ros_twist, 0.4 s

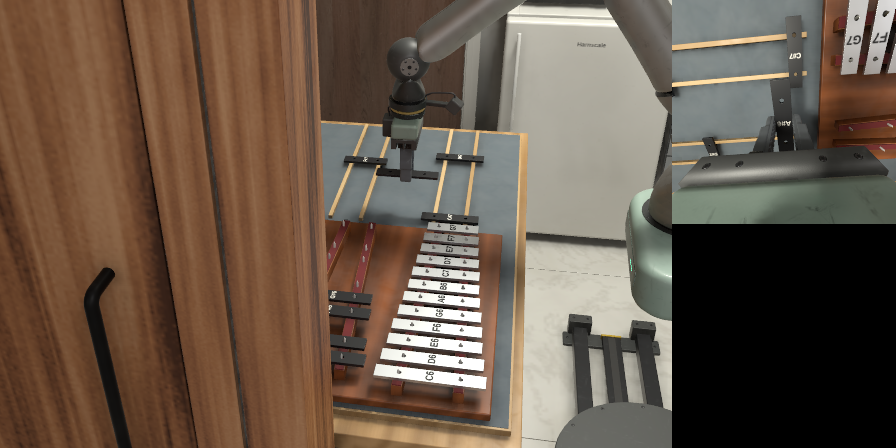R 561 34 964, 0 0 -100, -4 100 0, 24. Base. Camera 348 1399 1714, 21 -82 -53, -97 -24 -3

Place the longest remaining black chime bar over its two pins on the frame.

twist: {linear: {x: 0.050, y: 0.233, z: 0.000}, angular: {x: 0.00, y: 0.00, z: 0.00}}
gripper: {position: 0.021}
cmd_vel: {linear: {x: 0.000, y: 0.000}, angular: {z: 0.000}}
